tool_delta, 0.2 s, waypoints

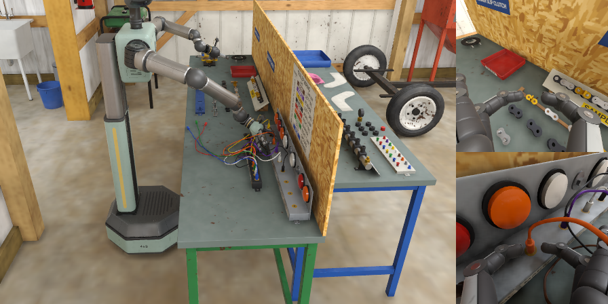R 244 1009 1891, 76 44 -49, -52 -4 -85, 26, tips 0 -23 129, 23 102 129, 0 21 131, -23 103 129. L -16 830 2804, 70 47 54, 61 -1 -79, 25, tips 0 23 129, 23 -102 129, 0 -20 131, -23 -103 129. Base. Camera 1057, 0 49 87, 100 0 0

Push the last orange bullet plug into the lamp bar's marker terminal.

R513500483500500500499t500500500i500500500m500500500r500501499 L500500500500500500501t500500500i500500500m500500500r500500500 B500500500
